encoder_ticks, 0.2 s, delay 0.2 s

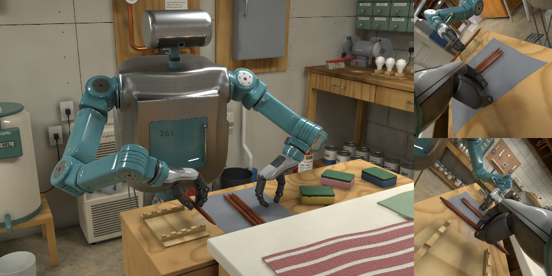R joints 59 24 -35 93 93 -83 -53, 501 -48 56, -5 34 -94, -14 93 34, 9, tips 15 35 124, 21 58 125, 4 59 125. L joints 49 45 -30 110 83 -84 -40, 473 190 15, 0 0 -100, -13 99 0, 26, tips 15 -27 124, 21 -69 126, 4 -67 125. Torso joints 185. Base. Camera 1499 -328 560, -91 29 -30, 30 95 -1
2714,2323,1647,3102,3108,1106,1447,9,15,35,124,21,58,125,4,59,125,2601,2560,1702,3304,2997,1090,1596,26,15,-27,124,21,-69,126,4,-67,125,185,0,0,2048

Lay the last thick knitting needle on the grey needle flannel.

2699,2218,1607,3080,3038,1204,1482,0,15,41,123,21,55,124,4,56,125,2599,2560,1700,3302,2994,1090,1595,27,15,-26,124,21,-68,126,4,-68,125,185,0,0,2048
